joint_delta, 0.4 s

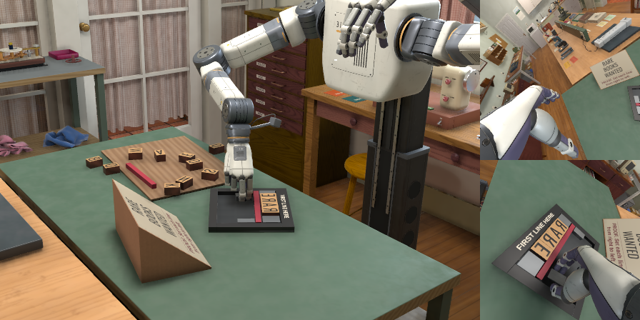R joints 61 35 -88 104 57 -61 16, 457 -57 28, -15 -22 -96, 53 81 -27, 26, tips 15 26 124, 23 67 126, 6 68 125, -10 40 66, -22 39 58. L joints 115 70 -72 108 88 -98 37, 479 348 499, 0 0 -100, -100 0 0, 96, tips 15 12 123, 21 -106 124, 4 -106 125, -13 -107 122, -28 -104 102. Torso joints 799. Base. Camera 1409 1172 744, -56 -74 -37, -80 60 1

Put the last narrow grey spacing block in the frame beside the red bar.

R496522499524494499503500t500500500i500501500r500500500l500500500 L499501500499500501499500
